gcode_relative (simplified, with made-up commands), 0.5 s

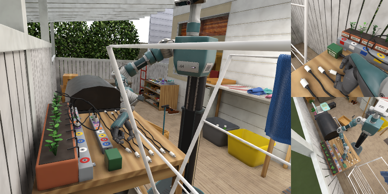R 553 -10 30, 4 49 -87, 100 -10 -1, 10, tips 17 29 107, 17 65 108, 7 43 75, -10 40 66, -22 39 59. Base. Camera 1053 484 421, -76 -61 -25, -64 77 6

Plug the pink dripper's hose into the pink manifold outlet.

G91 G1 X4.2 Y20.4 Z-32.5 A1.6 B0.0 C-1.3 S10.2
